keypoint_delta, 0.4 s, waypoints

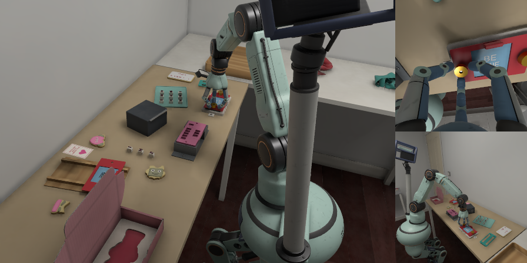R 121 704 1203, 0 100 0, 86 0 51, 32, tips 0 -24 146, 21 12 147, -21 12 146. Base. Camera 1595, 4 58 81, 100 -7 0

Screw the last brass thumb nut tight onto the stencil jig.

R500500501542500479457500521t500500500i500500500m501499500 B500500500
